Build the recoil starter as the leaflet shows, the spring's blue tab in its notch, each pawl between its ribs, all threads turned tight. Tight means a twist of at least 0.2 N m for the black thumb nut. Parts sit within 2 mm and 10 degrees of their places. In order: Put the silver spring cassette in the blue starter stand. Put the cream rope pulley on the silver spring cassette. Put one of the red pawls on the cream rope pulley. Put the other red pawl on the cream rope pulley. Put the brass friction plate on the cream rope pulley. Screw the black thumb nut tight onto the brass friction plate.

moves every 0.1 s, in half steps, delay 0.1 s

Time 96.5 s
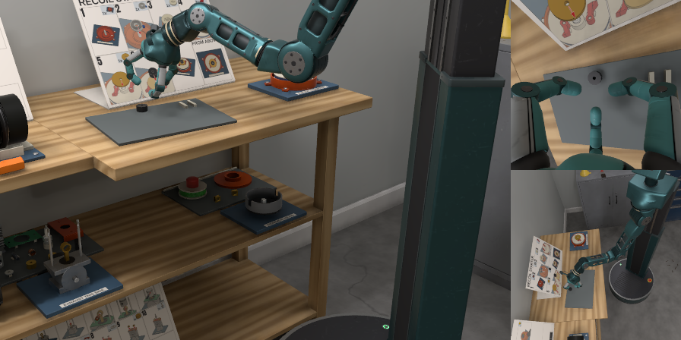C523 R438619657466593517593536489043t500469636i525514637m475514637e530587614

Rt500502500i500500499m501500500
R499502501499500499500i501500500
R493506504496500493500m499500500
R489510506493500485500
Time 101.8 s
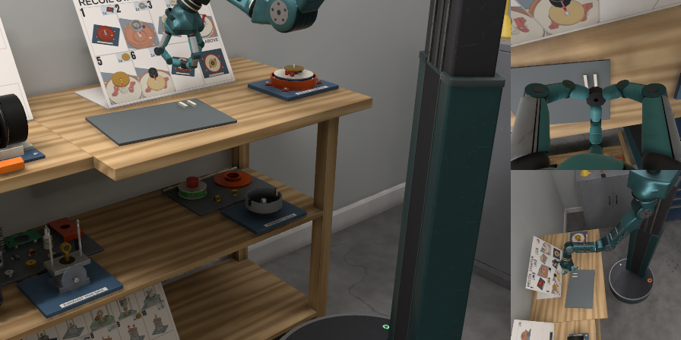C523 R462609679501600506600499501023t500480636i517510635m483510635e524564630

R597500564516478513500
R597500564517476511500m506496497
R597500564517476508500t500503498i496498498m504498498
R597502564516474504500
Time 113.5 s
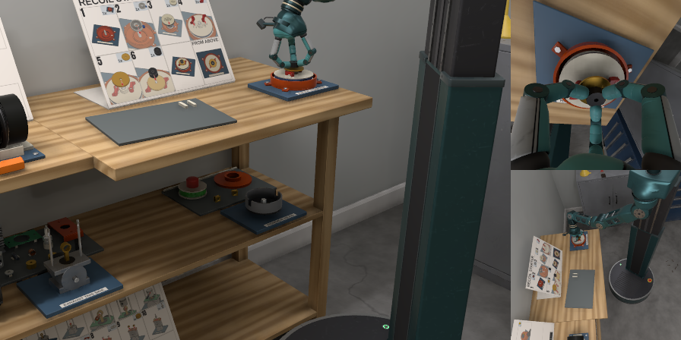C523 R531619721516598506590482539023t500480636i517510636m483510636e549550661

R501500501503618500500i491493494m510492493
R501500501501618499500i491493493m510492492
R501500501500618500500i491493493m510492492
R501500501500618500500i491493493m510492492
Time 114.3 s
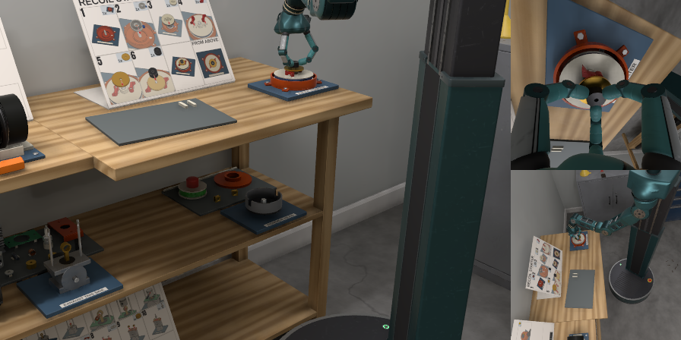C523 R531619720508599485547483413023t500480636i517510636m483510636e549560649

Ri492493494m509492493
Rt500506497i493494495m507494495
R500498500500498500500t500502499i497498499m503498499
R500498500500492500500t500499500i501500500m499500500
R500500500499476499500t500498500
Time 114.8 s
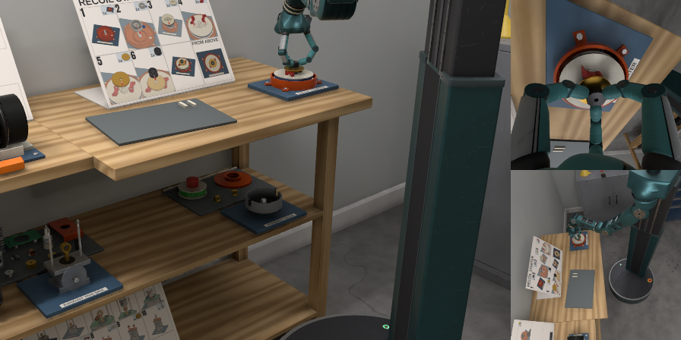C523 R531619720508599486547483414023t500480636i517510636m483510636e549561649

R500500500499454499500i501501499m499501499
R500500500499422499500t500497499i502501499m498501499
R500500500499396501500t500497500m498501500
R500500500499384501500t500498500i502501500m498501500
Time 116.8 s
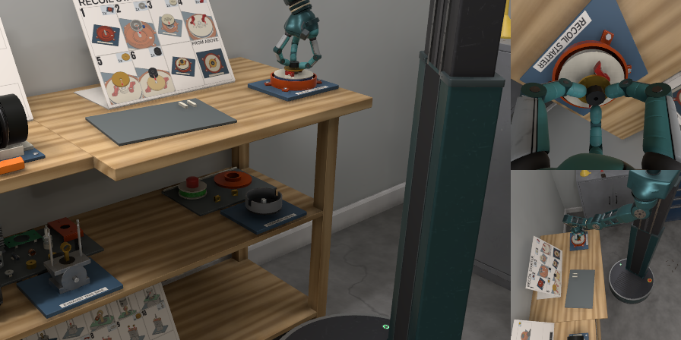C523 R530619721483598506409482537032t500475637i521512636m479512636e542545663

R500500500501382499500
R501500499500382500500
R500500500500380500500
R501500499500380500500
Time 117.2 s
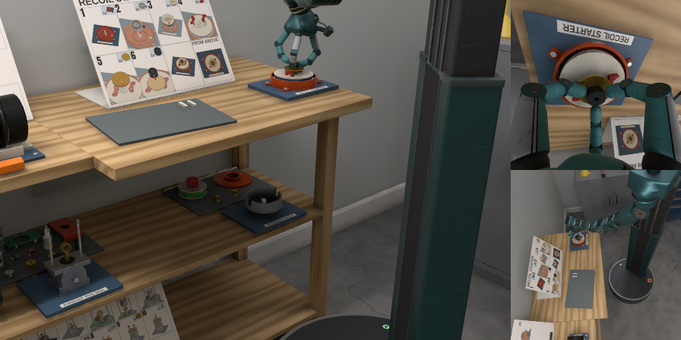C523 R530619721484598492412482455032t500475637i521512636m479512636e542554655

R500500497500382500500
R500500497500382500500
R500500500501390501500
R501500501503428500500
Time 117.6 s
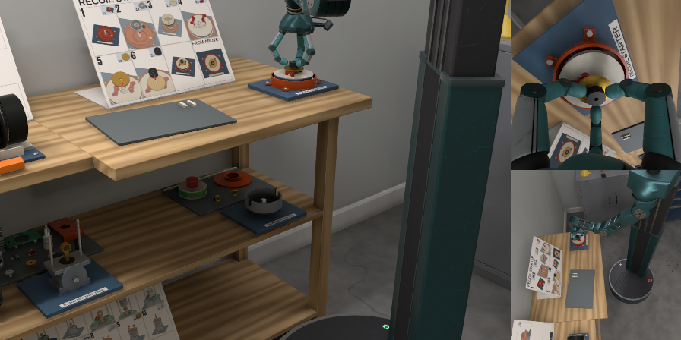C523 R530619720496598483476482405032t500475637i521512636m479512636e545559650

hold
R501500499500496500500
hold
Rt500503500i498499501m502499501
Rt500505500i493496501m507496501
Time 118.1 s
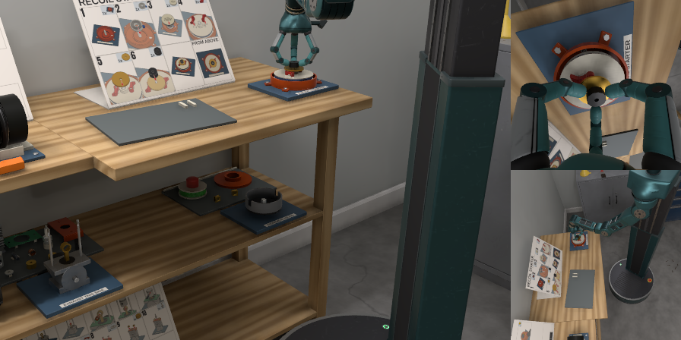C523 R531619721500599483497483402032t500475637i521512636m479512636e547560649

R500500500500502500500i494497500m509495500
R500500500500504500500t500504500m505497500
R500500500500510500500t500500499i497498498m503499498
R500500500500528500500t500504497i493496495m507496495
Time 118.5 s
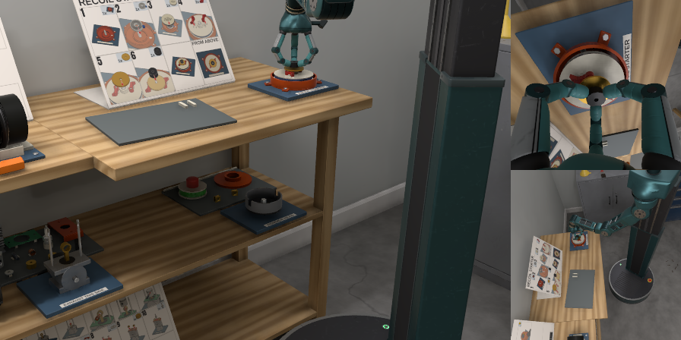C523 R531619720499599483496483402024t500479637i518510638m483510638e547560649

R500500500500550500500t500506495i490494493m510494492
R500500500500580500500m509495493
R500500500500604500500
R500500500500616500500m509495494
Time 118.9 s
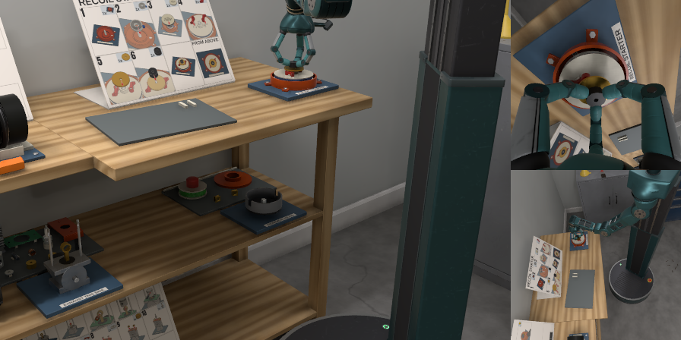C523 R530619720493598484462483409023t500479636i517510636m483510637e545559650

R500498500500618500500t500507496i490494493m510494493
R499498501500618500500t500508495i489493492m511493492
R499498501499618501500i488493492
R499498501499618501500
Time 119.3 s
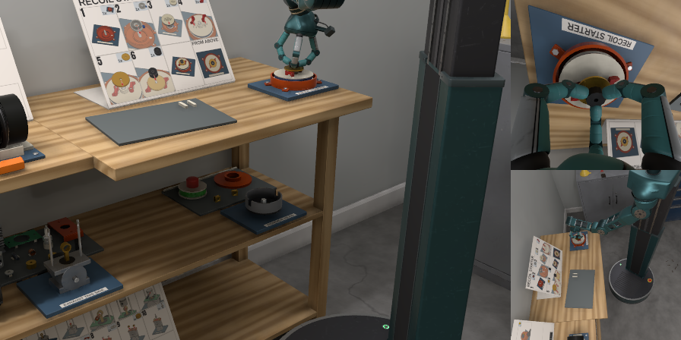C523 R530619721484599495407483467023t500479636i517510636m483510637e543554655

R499498501500618500500m512493492
R499498501500618500500
R499498501499618501500
R499498501500618503500
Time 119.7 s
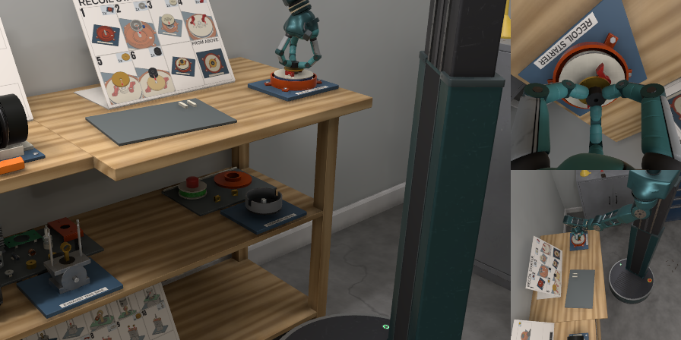C523 R530619721485599509414483548023t500479636i517510636m484509636e541546662

R499498501501618501500
R499498501500618500500
R499498501499618501500
R500498503501618501500
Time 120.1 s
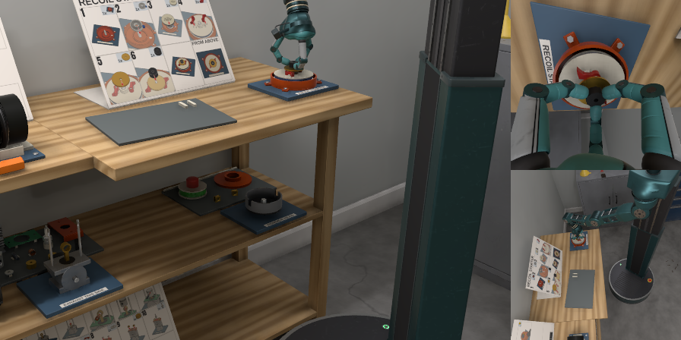C523 R530619721497599517479483596023t500479636i516509636m484510637e543540667

R500498503501618501500
R500498503501618501500
R500498503501618501500
R499498501501618499500
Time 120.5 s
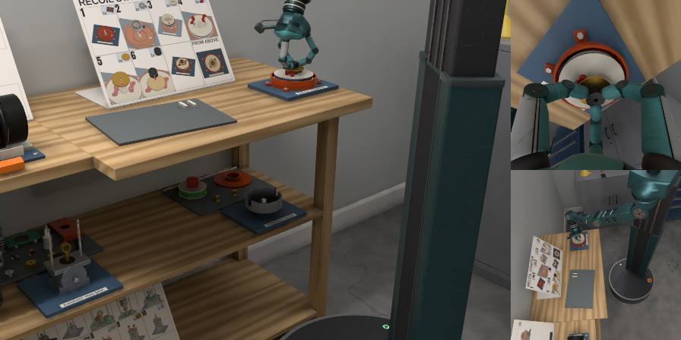C523 R531619721510599513558483580022t500479636i516509636m484509637e547545664

R499498501501618499500
R500498500503618500500i489492492m511492491
R500498500503618500500i489492492m511492491
R500498500500618500500i489492492m511492491
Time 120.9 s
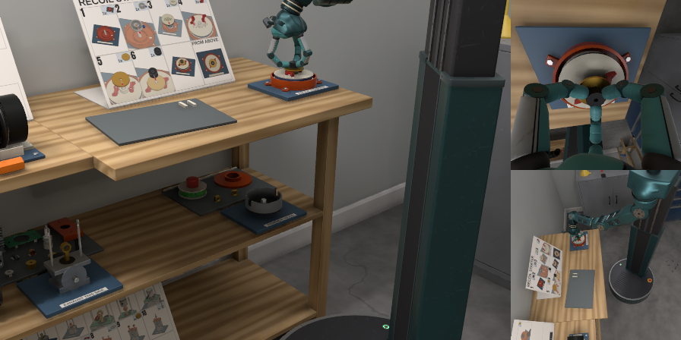C523 R531619721517598501598482509023t500479636i516509636m483510637e550554657

R500498500500618500500i489492493m511492492
R500498500501618499500i489492492m511492491
R499498501501610499500i489492492m511492491
R499498501500572500500i489492492m511492491
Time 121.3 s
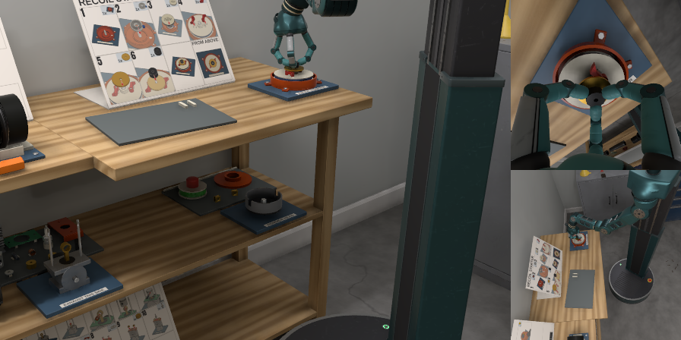C523 R531619720513598488572482432023t500479636i516509636m484510637e549559651

R499498501500528500500i489492492m511492491
Ri489492492m511492491
Ri489492492m511492491
R500500500500500500500i489492492m511492491
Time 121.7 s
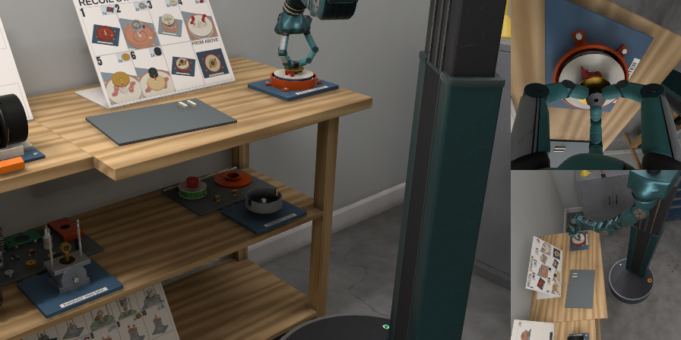C523 R531619720508599485546483413022t500479636i517510636m483510636e549561649

Ri489492492m511492491
Ri489492492m511492491
Ri489492492m511492491
Rt500507496i491493494m509493493
R500500500497496500500t500503498i496497497m504497497
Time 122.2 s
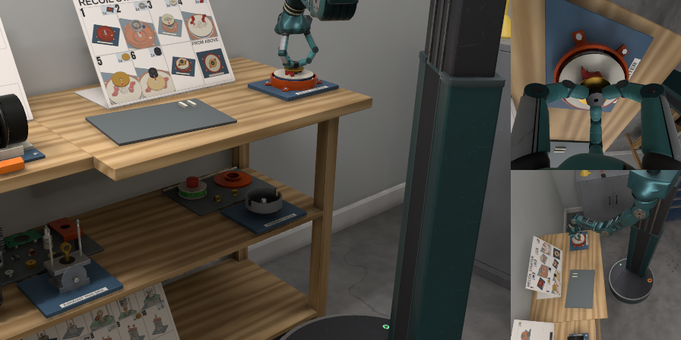C523 R531619720508599486546484413022t500479636i517510636m484509636e549561649

R499498501497494500500t500499500i500500501m500500501
R499498501499478499500i501500500m499500500
R500500500499458499500t500497500i501501500m499501500
R500502500499426499500t500497500i501501499m499501499
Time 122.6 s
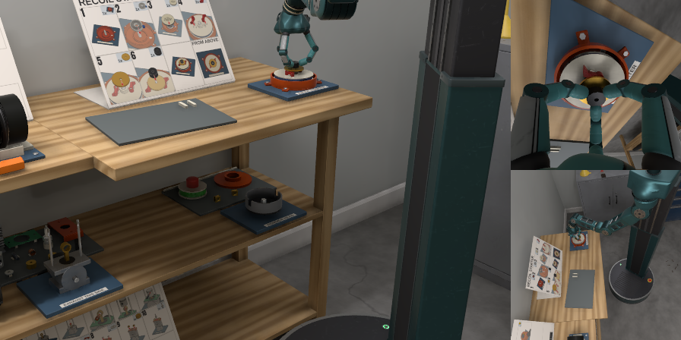C523 R531619721510599487555484418026t500479636i518511638m482511638e549561649

R501502499497400500500t500496500i502501499m498501499
R501500499497384500500t500498500i502501499m498501499
R501500499497380500500
R499500499500380500500i502501500m498501500
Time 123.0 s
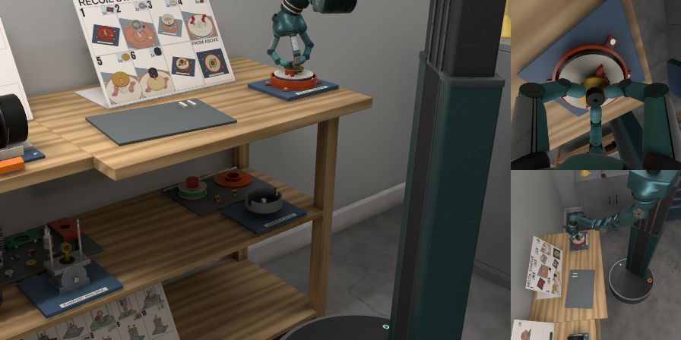C523 R531619721517598496595482474031t500475636i520512636m480512637e550558653

R499500499500382500500
R499500499499382501500m499500500
R500500500499382501500
R500500500499380501500
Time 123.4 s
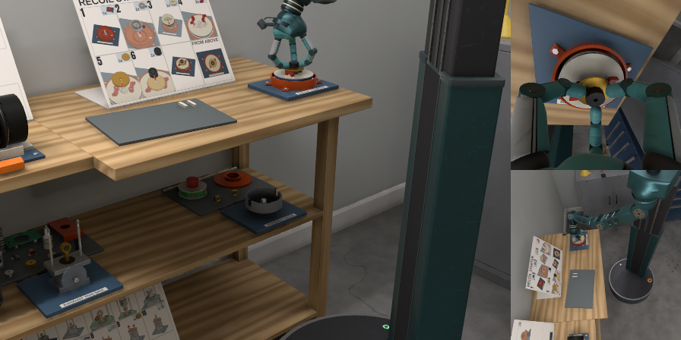C523 R531619721515598510582482554033t500475636i521512636m478513637e549551660

R500498500500380500500
R499498499500382500500
R499500499500382500500
R499500499500382500500
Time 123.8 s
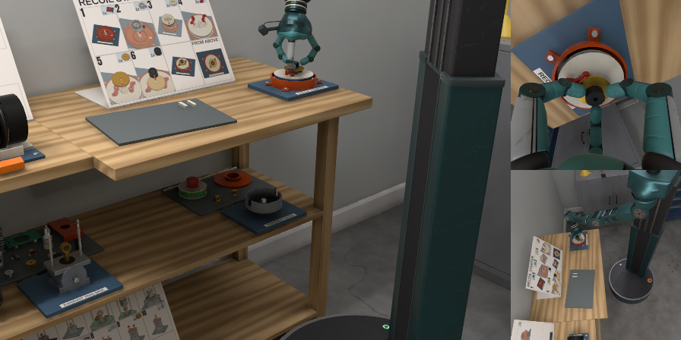C523 R531619721502598518513482598033t500475636i522512637m478513637e546543665

R497498500499382499500
R497498500499382499500
R500498500500380500500
R500502497500382500500
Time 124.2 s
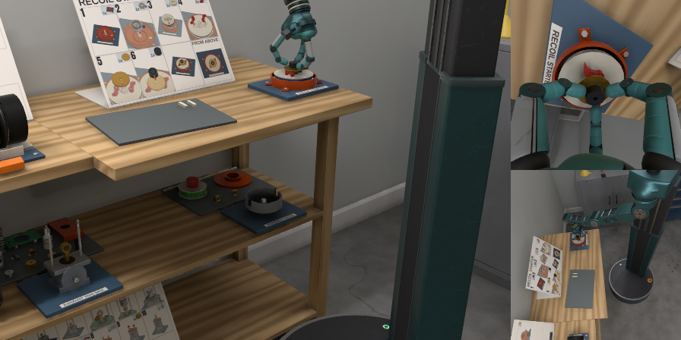C523 R530619721488598513435483574033t500475636i522512637m478513637e542541666

R500502497501382499500
R499500499501382499500
R499500499500380500500
R500500500500382500500
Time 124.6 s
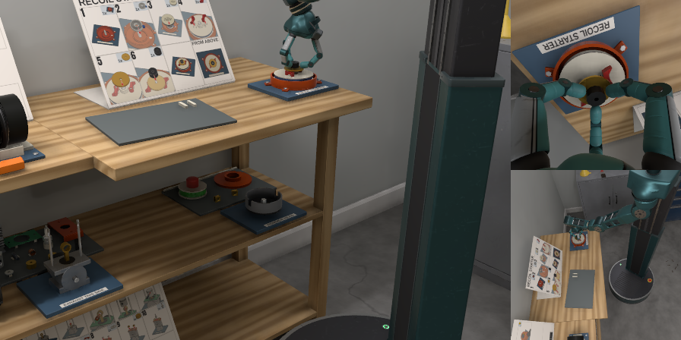C523 R530619721483598500402483499033t500475636i522512637m478513637e542549659

R501500499500382500500
R501500499500382500500
R500500497500382500500
R500500497501382501500
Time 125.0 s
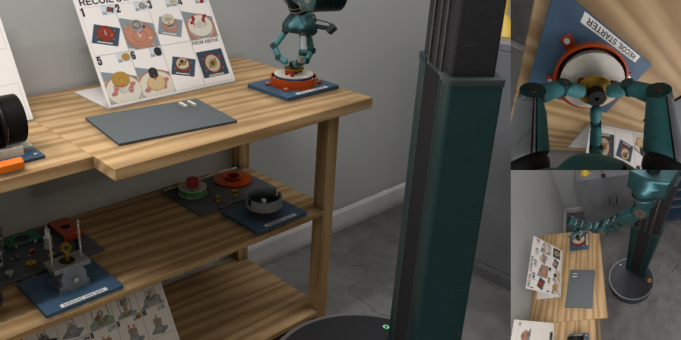C523 R530619721489598486436482426033t500475636i522512637m478513637e544556653

R501500499501384501500
R501500501503420500500
R501500501501464499500
hold
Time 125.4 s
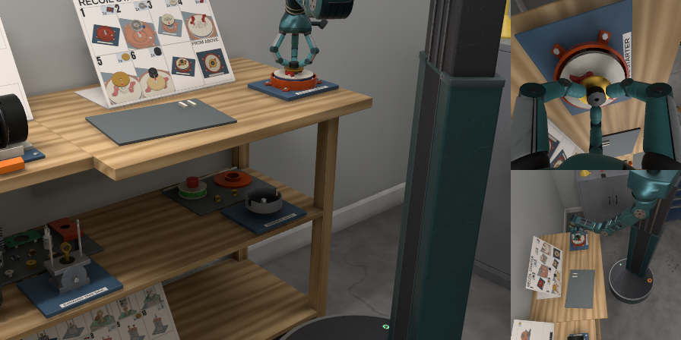C523 R530619721499599483496483402033t500475636i522512637m478513637e547560649

hold
R501500499500502500500t500502501i499499500m502499500
Rt500507501i494496500m506496500
R501500499500506500500t500503500i498499500m502499500
R500500500500510500500t500503498i496498498m504498498
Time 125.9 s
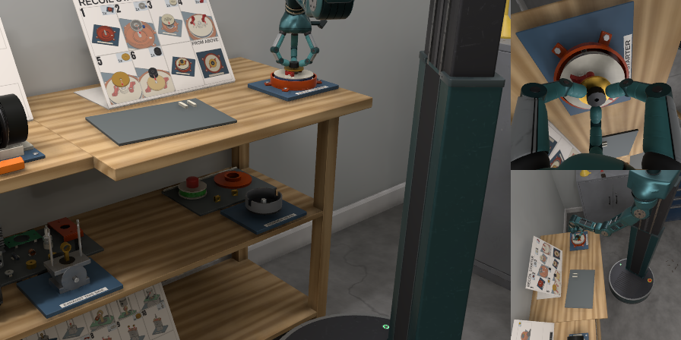C523 R531619721500599483497483402030t500477637i520512637m480512637e547560649

R500500500500528500500t500504496i493496494m507496494
R500500500500550500500t500508495i488493492m512493492
R500500500500580500500i489494493
R499498499500604500500t500506497i492495495m508495495
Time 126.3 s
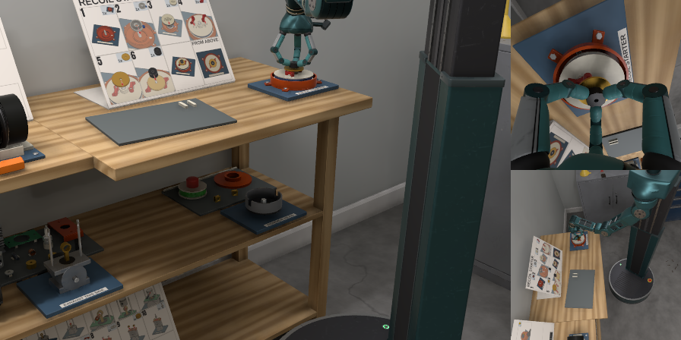C523 R531619720496599483477483404024t500480635i517510635m483510635e546560649

R499498499500616500500t500505497i493496496m507496496
R499500501499618501500t500506497i492495496m508495495
R499500501499618501500t500507496i491495494m509494494
R499498501500618500500i490494493m510494493
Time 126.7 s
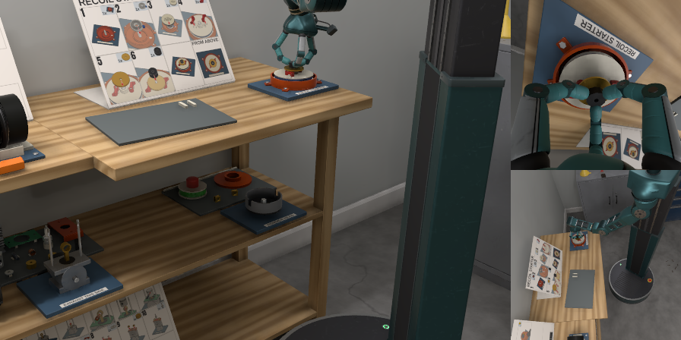C523 R530619721485598491416483448023t500480635i517510635m483510635e543556653

R499498501500618500500
R499498501500618500500i490494494
R499498501499618501500
R499498501499620501500
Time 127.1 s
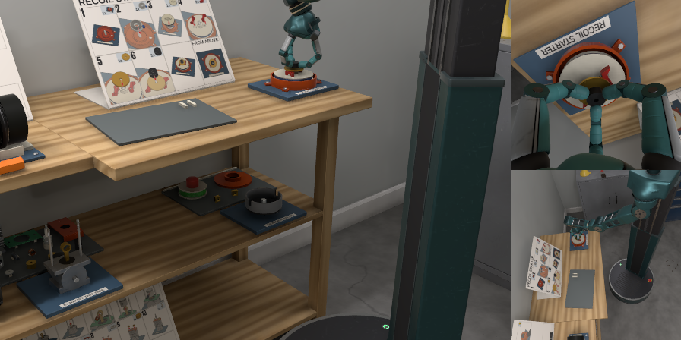C523 R530619721484599506406483528023t500480635i517510635m483510635e541549660

R499498501500618503500
R499498501500618503500
R500498503500618503500
R500500503500620503500
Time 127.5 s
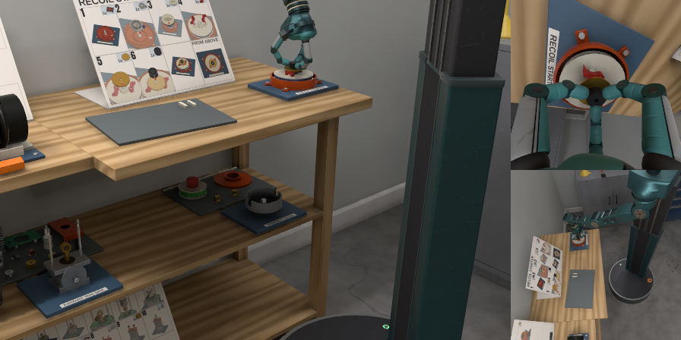C523 R530619721494598516459483589023t500480635i517510635m483510635e543541666

R500500503500620503500
R500500503501618501500
R500500503501618501500
R500500503503620503500
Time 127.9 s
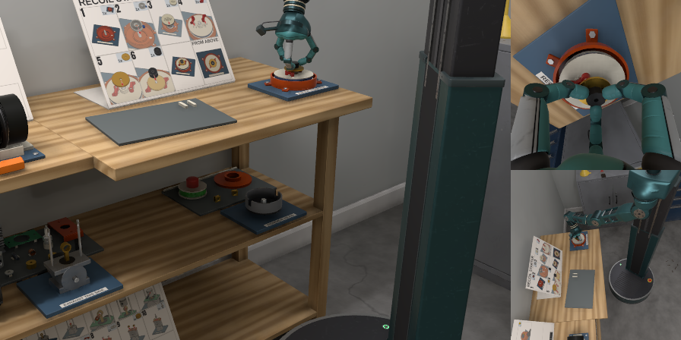C523 R531619721508598515539483590023t500480635i517510635m483510635e546543666

R500500503503620503500
R501500501503620503500
R501500501503620500500
R501500501503620500500
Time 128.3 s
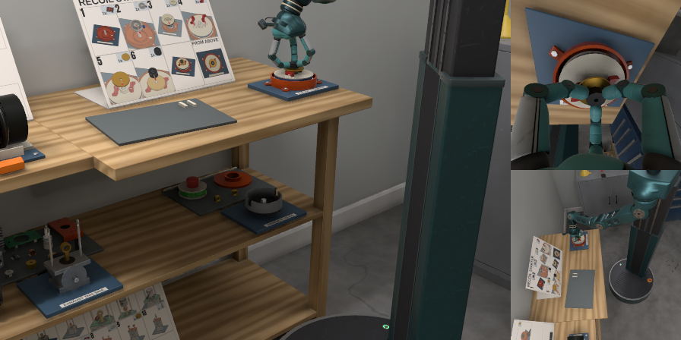C523 R531619721517598504594482530023t500480635i517510635m483510635e549552659

R501500501503620500500
R501500501503618500500
R501500501503618500500i491494494m509494494
R500500500503610500500
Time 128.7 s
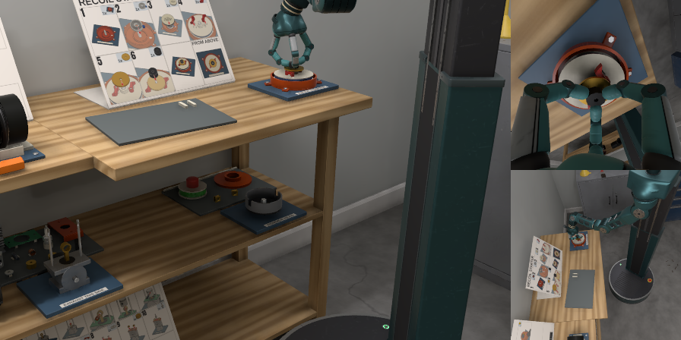C523 R531619721514598488578482441023t500480635i517510635m483510635e549559651

R500500500503572500500
Ri491494494m509493494
Rt500506496i493495495m507494495
R499498501500500500500t500505497i495496496m505495496
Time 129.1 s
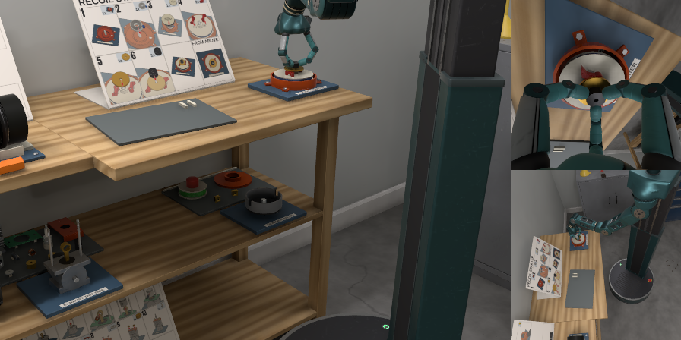C523 R531619720508598485547483413023t500480635i517510635m483510635e549560650

Ri495495496m505495496
Rt500504498i496496497m504496497
R500498500500498500500t500501499i498499499m502499499
R500498500500492500500t500499500i500500501m499500500
R500498500500476500500t500498500i501500500
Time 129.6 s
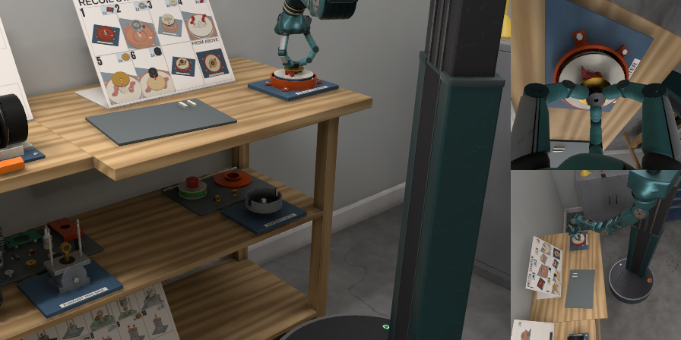C523 R531619720508599485548483414024t500480635i518510636m482510636e549560649

R500500500500454500500t500498500i501501500m499501500
R500500500500424500500t500497500i502501499m498501500
R500500500500398500500t500498500
R500500500500384500500
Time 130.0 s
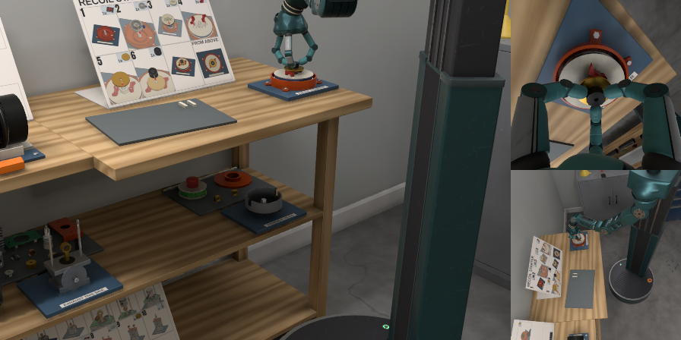C523 R531619721514598490578483440029t500477635i519511636m480511636e549559651

R500500500500380500500i501501500m499501500
R500500500500380500500t500499501i501501501
R501500501500382500500
R501500501500382500500
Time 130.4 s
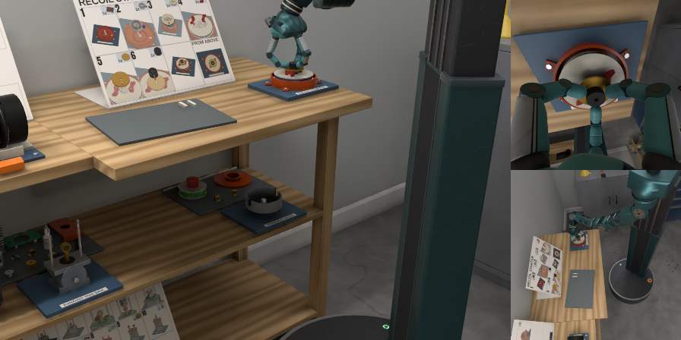C523 R531619721517598504596482520031t500476636i521512636m479512636e550554656

R500500500500382500500
R497500500499382501500
R499500501499382499500
R499498501500380500500
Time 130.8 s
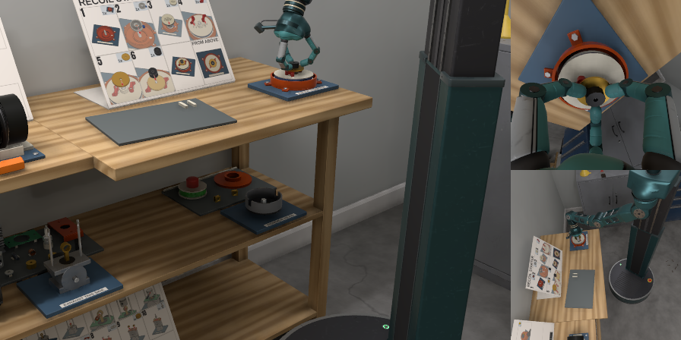C523 R531619721508598515549483586032t500475636i521512636m479512636e548546663

R499498499500382500500
R499498499500382500500
R499500499499380499500
R499500499500380500500
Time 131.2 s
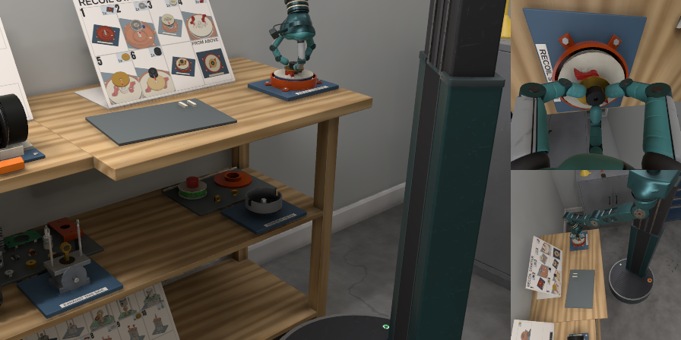C523 R531619721494598517467482593032t500475636i521512636m479512636e544541667

R500500500500382500500
R499500499500382500500
R499500499501382499500
R500500497501382499500
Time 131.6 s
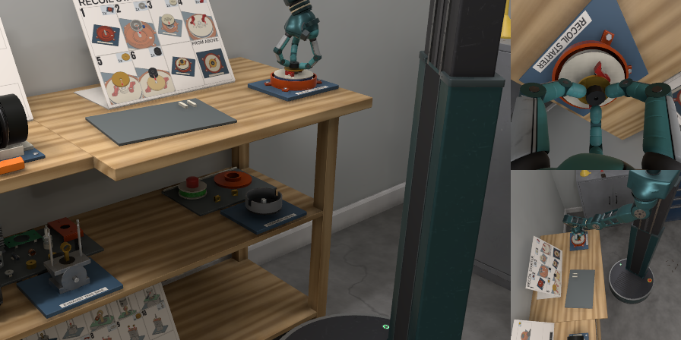C523 R530619721483598506409482536032t500475636i521512636m479512636e542545663

R499500499501382499500
R500500500500380500500
R501500499500380500500
R501500499500382500500
